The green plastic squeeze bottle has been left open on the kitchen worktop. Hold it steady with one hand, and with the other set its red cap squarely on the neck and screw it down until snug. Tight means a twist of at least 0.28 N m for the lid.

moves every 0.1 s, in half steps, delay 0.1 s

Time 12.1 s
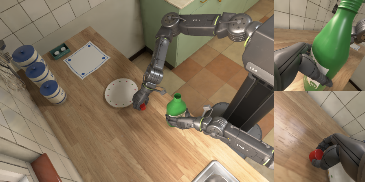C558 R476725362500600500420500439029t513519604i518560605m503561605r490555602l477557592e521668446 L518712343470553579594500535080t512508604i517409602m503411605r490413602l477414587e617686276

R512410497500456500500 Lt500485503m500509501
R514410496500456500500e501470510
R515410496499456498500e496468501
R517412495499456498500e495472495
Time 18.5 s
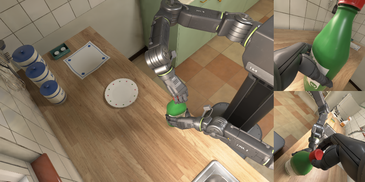C558 R518673345500600500568500426029t512519604i517559605m504561605r490555602l477557592e516638431 L518712343470553579594501535080t512509604i517410602m503412606r489414603l477414587e616686276

R504500501501614502500t504532488i500482494e523486560 Lt501469503
R506500500500620500500t504533487i500481494m500488496r500499500l500499500
R506500498498622501500t504532487 Lt501470503i500513504m500514501
R505500496498622501500
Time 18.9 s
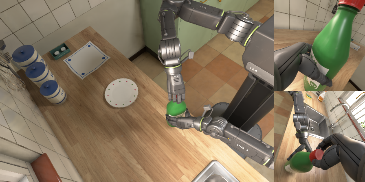C558 R518673345500600501507501400028t511520604i518559605m503561605r490554602l477556592e519637440 L518712343470553579594501535080t512507604i517410602m503412606r490414603l477414587e616686276

R505500496498622501500e505460482
R503500497499622502500
R503500497501624502500e504422432
R505500496501624502500e523386409
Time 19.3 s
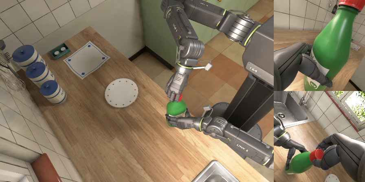C558 R518673344501600500437501422028t511520604i518559605m503561605r490554602l477556592e521631439 L518712343470553579594501535080t512508604i517409603m503413606r490414603l477414587e616686276

R505500496501624502500t507531488m501487496e550356387
R502500499503618503500e574354378
R501500502503596503500e574386393
R501500502503570503500e562422417
